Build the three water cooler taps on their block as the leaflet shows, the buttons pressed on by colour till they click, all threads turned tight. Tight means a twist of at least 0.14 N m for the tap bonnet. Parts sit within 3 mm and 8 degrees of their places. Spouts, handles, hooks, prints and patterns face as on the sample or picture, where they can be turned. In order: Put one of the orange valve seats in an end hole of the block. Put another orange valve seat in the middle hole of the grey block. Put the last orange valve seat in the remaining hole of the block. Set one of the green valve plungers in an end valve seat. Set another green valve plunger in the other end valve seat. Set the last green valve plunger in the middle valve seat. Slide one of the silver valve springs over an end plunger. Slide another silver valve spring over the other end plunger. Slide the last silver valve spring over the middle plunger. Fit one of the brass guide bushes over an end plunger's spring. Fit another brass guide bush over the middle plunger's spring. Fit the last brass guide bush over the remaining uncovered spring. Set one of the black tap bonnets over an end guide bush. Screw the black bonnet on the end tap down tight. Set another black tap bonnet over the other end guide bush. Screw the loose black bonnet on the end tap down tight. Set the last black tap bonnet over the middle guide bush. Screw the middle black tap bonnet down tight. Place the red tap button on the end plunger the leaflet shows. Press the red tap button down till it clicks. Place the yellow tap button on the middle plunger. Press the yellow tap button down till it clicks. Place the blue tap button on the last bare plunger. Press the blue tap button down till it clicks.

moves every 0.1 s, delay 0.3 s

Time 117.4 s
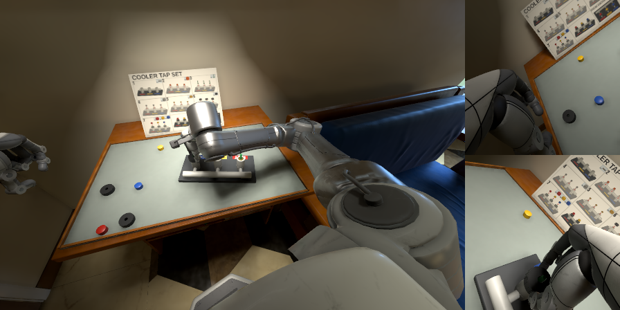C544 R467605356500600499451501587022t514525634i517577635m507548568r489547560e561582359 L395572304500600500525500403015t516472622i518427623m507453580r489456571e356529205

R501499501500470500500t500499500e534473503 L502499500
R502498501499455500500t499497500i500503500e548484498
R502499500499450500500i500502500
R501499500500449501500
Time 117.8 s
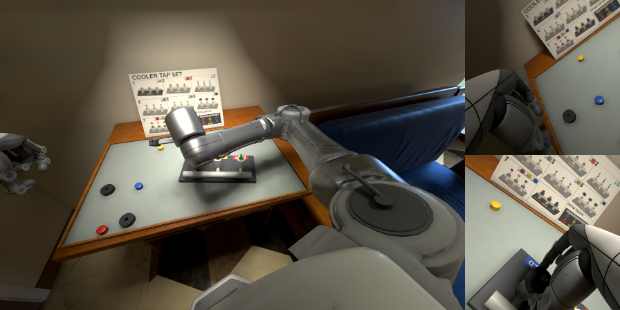C544 R467606355500600501479499598024t514523634i517579635m507548568r489547560e555571362 L395572304500600500525500403015t516472622i518427623m507453580r489456571e357529205

R501499500500449501500t500499500m500499505r500498504
R501498500499449501500i500501500m500499506r500497507
R501498500499450501500m500500506r500497507
R501498500499451502500m500500507r500499506
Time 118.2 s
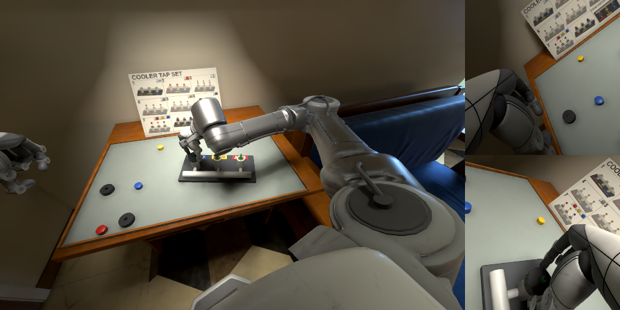C544 R467605355501600500420501560028t514520634i517581635m507548568r489547560e573564360 L395572304500600500525500403015t516472622i518427623m507453580r489456571e356529205

R501498500499451501500i499500500m500500506r500500504
R500498499499450501500r500500503
R500497499499450501500m500500502
R500497498499449500500t500503500i500497500
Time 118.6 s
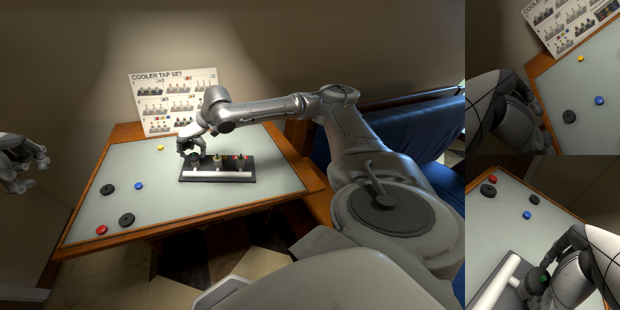C544 R467606356501600501401501489029t514520634i517582635m507548575r489544568e579555360 L395572304500600500525500403015t516472622i518427623m507453580r489456571e356529205

R500498498499449500500t500504500i500495500
R500498498499461500500i500495500
R500498499499481500500t500500501i500495500
R501498499500506499500t500499500i500499500
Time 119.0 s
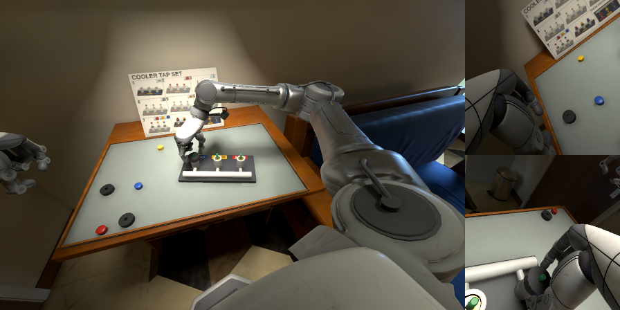C544 R467605355500600501435501424028t514520634i516581635m507547580r489544571e567556362 L395572304500600500525500403015t516472622i518427623m507453580r489456571e356529205

R502499499500530499500t500506499i501494499m500500499
R502500500500545500500t501513497i501489497m500500496r500500497e539493495
R501500500500550501500t501518496i502483496
R501499500501551501500t501516497m500500497r500500497
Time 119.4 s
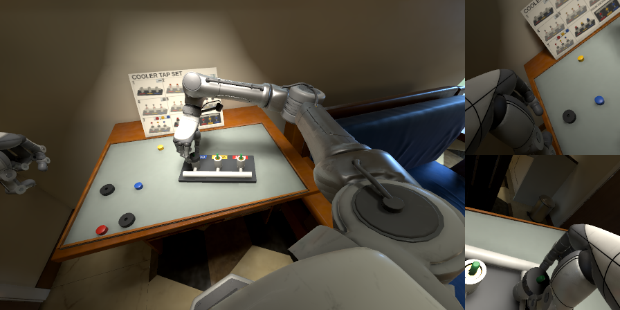C544 R467605355500600500459500409025t514521635i516577636m507547580r489544571e559558363 L395572304500600500525500403015t516472622i518427623m507453580r489456571e357529205

R501499500501550501500t501517497i502483496m500500497r500500497
R501499500500550501500t501516497m500500497r500500497
R501499499500550501500t501516497m500500497r500500497
R501500499501550501500t501516496m500500497r500501497
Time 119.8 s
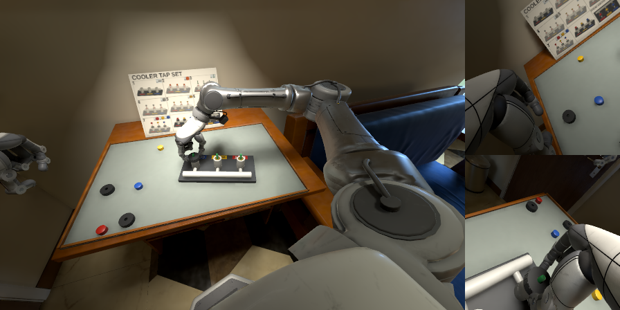C544 R467605356501600500410501457022t514524634i517576635m507547576r489544568e575554361 L395572304500600500525500403015t516472622i518427623m507453580r489456571e356529205

R500499500501550501500t501516496m500500497r500501497
R500499500501550501500t501516496m500500497r500501497
R500499499501550500500t501517496m500501497
R501499499501551500500t501509499i501492499m500500499
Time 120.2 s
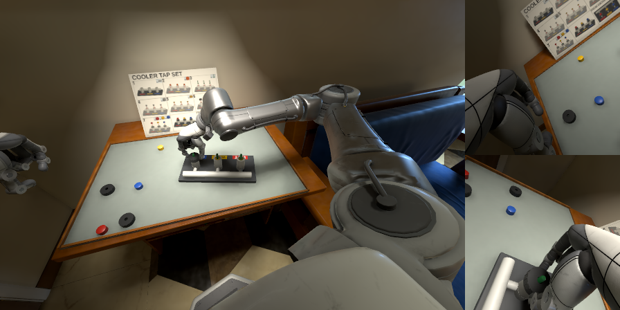C544 R467605356501600499405501531022t514524634i517576635m507547572r489544564e579557360 L395572304500600500525500403015t516472622i518427623m507453580r489456571e356529205

R501499499501550499500t500501500i500501500m500500502r500500502e448507506
R501499499501539499500t500499500e457499504
R500499499501519499500i500501500
R501499500501494499500t500499500
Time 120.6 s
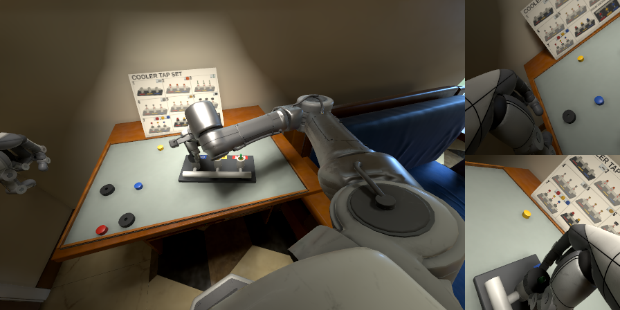C544 R467605356499600499452500588022t514523634i517576635m507548569r489545561e564565362 L395572304500600500525500403015t516472622i518427623m507453580r489456571e356529205

R501499500500469499500i500501500
R502499500500455499500t500497500i500503500
R502499499500450500500t500497500e549487494
R502500499500449501500
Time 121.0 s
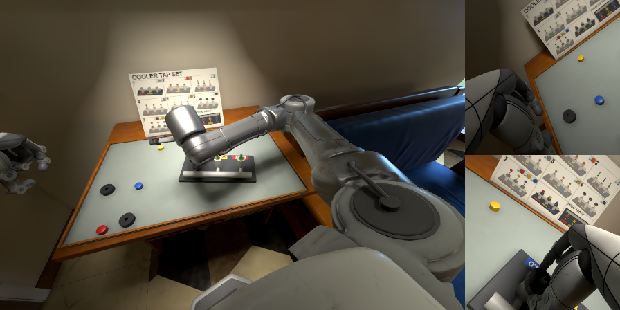C544 R467605356499600500479500598025t514521634i517578635m507548571r489545563e556565363 L395572304500600500525500403015t516472622i518427623m507453580r489456571e357529205

R501499499500449501500t500499500i500502500m500499504r500499504
R501499499499449501500t500501500m500500506r500499505
R501498500499450501500m500500506r500499506
R501498501499450501500m500500505
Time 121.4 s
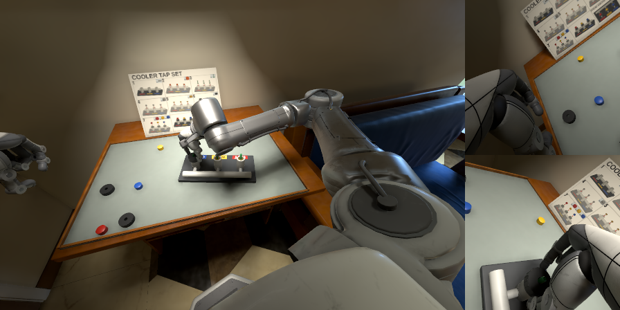C544 R467605356501600500420501560029t513518634i517580635m507548571r489545563e574559361 L395572304500600500525500403015t516472622i518427623m507453580r489456571e356529205

R501498501499450501500r500500503
R500498499499450501500
R500497498499450501500
R500497498499449501500t501504500i500497500m500500501
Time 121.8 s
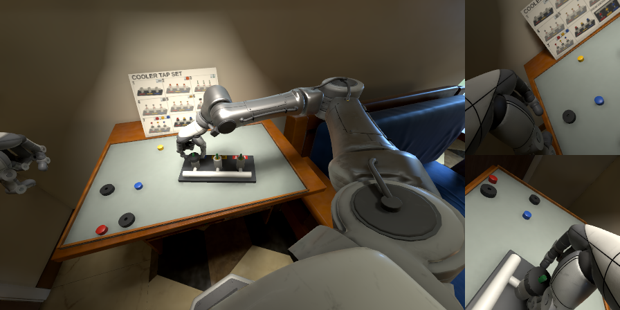C544 R467606356502600501401502489029t513519634i517582635m507547578r489543570e579550360 L395572304500600500525500403015t516472622i518427623m507453580r489456571e356529205

R500498498499449500500t501505500i500495500
R500498498499460500500t501505500
R500498498499480499500t501504500i500495500
R501499498500506499500t500501500i500498500e502496500
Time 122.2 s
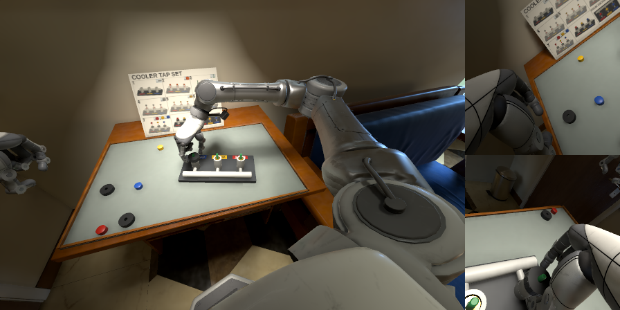C544 R467605356500600501435500424028t514520634i517581635m507547580r489544571e567552362 L395572304500600500525500403015t516472622i518427623m507453580r489456571e356529205

R501499499500531500500t500507499i500493499m500500499r500500499
R502499499500545500500t501515497i501487497m500500496r500500497
R502500500500550500500t502518496i502484496
R501500500500550501500t501517496m500500496r500500497
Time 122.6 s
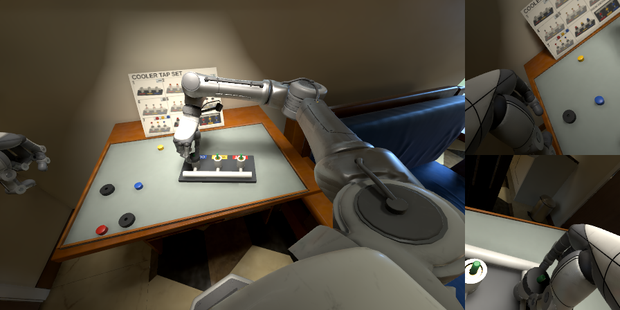C544 R467605355500600500459500409023t514522634i517577636m507547580r489544571e559554363 L395572304500600500525500403015t516472622i518427623m507453580r489456571e357529205

R501499499501548501500t501518496i502482496m500500497r500500497
R501499499500548501500t501518496m500500497r500500497
R501499499500548502500t501518496m500500497r500500497
R501499499501548502500t501518496m500500497r500501497
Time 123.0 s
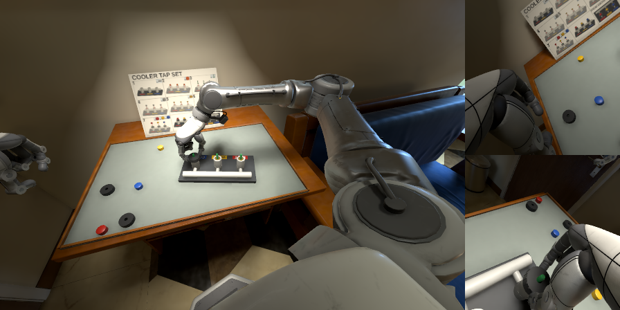C544 R467606356501600500410501457021t514525634i517576635m507547576r489544568e575549361 L395572304500600500525500403015t516472622i518427623m507453580r489456571e356529205

R500500499501549501500t501518496m500500497r500501497
R500500499501550500500t501518496m500500497r500501497
R500500499501550500500t501518496m500501497
R500500499501550500500t500511498i501490498m500500499e454512508
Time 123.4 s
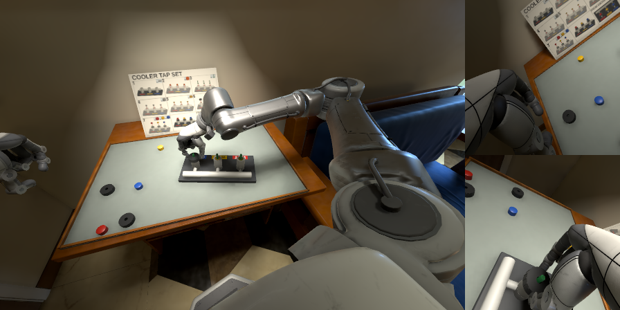C544 R467605356501600500404501527021t514525634i516576636m507547572r489544564e580553360 L395572304500600500525500403015t516472622i518427623m507453580r489456571e356529205

R500500499501550500500t500502500i500498500m500500501r500500501e449505507
R500499499501543499500t500499500i500501500m500499502e455491506
R500499499501523499500 Le500499501
Ri500501500m500500501
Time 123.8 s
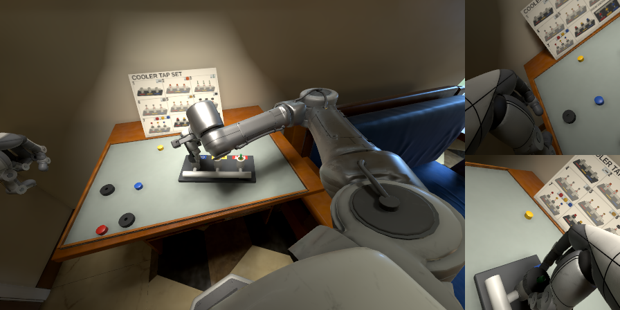C544 R467606356500600499448500586021t514524634i516576636m507548569r489545561e566560362 L395572304500600500525500403015t516472622i518427623m507453580r489456571e356529205

Rt500500499i500501500
Rt499497500i500504500
R501499500t499495500i500506500m500500504r500499504
Rt499497500i500504500m500500506r500499506
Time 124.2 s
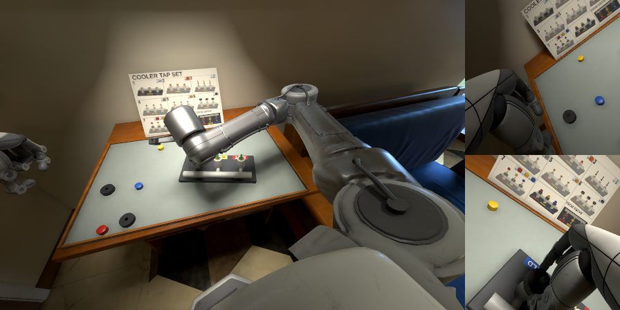C544 R467606356500600500485500599024t514522634i516577636m507547571r489545563e554557364 L395572304500600500525500403015t516472622i518427623m507453580r489456571e357529205

R501499500500499500500t500499500m500500507r500499506
R501499499500484500500t500501500i500499500r500499505
R501499499500463500500m499500503
R502499500500452500500r500500502e547491495
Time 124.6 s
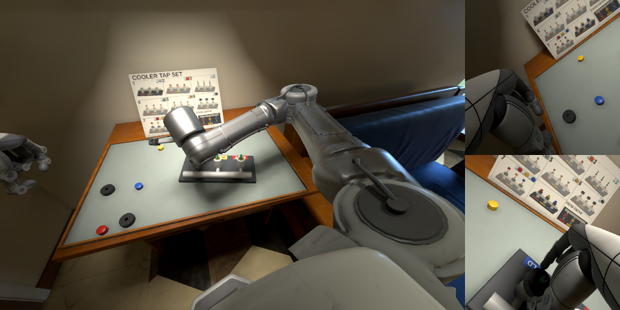C544 R467606356500600500485500599030t513518634i516583636m507547575r489544566e554557364 L395572304500600500525500403015t516472622i518427623m507453580r489456571e356529205

R502499500500450501500 Le500501502
R501499499499450501500
R501498499499450501500
R501499499499451501500
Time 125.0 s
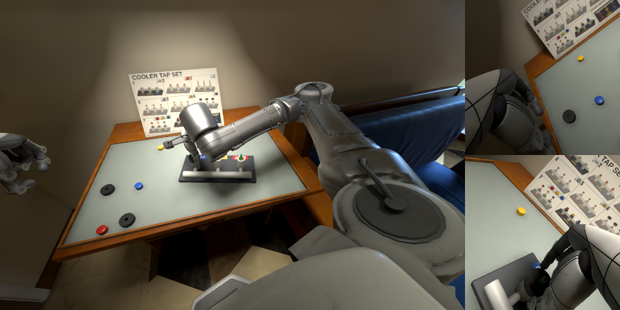C544 R467605356501600500443500582029t513519634i516582636m507547579r489543571e566554363 L395572304500600500525500403015t516472622i518427623m507453580r489456571e356529205

R501498500499453502500
R501498500499454501500
R501498500500455501500
R500498499499454501500
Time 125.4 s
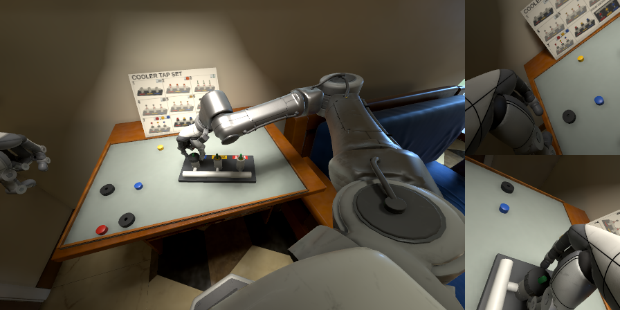C544 R467606355502600500402502522029t513519634i516582636m506547580r489543571e579548360 L395572304500600500525500403015t516472622i518427623m507453580r489456571e356528205

R501498498499451500500
R501498498499450500500t500503500i500496500
R500499498499449500500t501505500i500494500
R500499497499459500500i500493500e460510505
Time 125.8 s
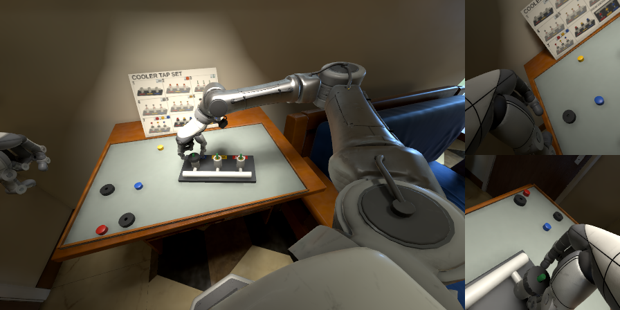C544 R467606356500600501411501455029t513519634i516582636m506547580r489543571e574543361 L395572304500600500525500403015t516472622i518427623m507453580r489456571e356528205

R500498497499479499500t501505500i500493500
R502498498500503499500t500502499i500495499
R502500499500528499500t500509498i501490497m500500499r500500498
R502500500500544500500t501516497i502485496m501500496r500500497e536490495
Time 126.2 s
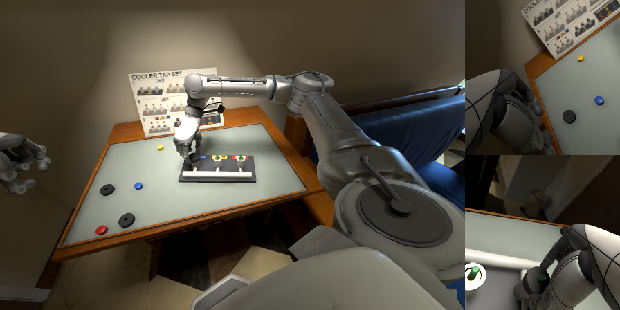C544 R467606355499600500460500408024t514522634i516578636m506547580r489543571e559549363 L395572304500600500525500403015t516472622i518427623m507453580r489456571e357528205

R502499500500550500500t501519496i502484496r500500497
R502499500500550501500t501518496i502483496m500500497r500500497
R502499500500547501500t501517496m500500497r500500497
R501499499500544501500t501517496m500500497r500500497
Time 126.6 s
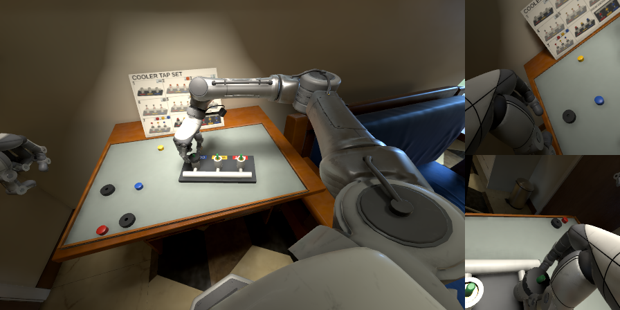C544 R467606355501600500433501425022t514523634i516575635m507547578r489543570e566547362 L395572304500600500525500403015t516472622i518427623m507453580r489456571e356528205

R501499498501545501500t501516496m500500497r500500497e512518497
R501499498501547501500t501516496m500500497r500501497
R501499499501549501500t501517496m500500497r500501497
R501499499501550501500t501517496m500500497r500501497
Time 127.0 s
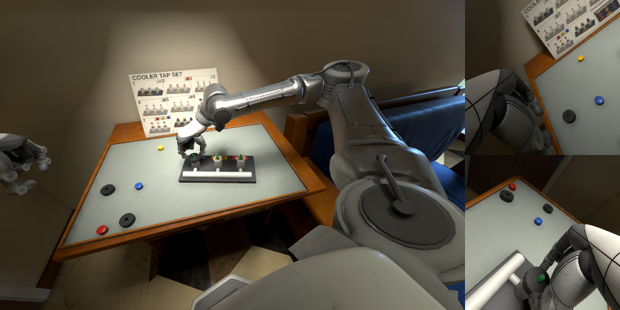C544 R467606356502600500401501487021t514524634i516576635m507547574r489543566e578542360 L395573304500600500525500403015t516472622i518427623m507453580r489456571e356529205

R500499499501551501500t501517496m500501498r500501498
R500499499501551501500t500512498i502487497
R500499499501551500500t500504499i501496499m500500501r500500501
R500499499501546499500t500500499i500501500e450502505
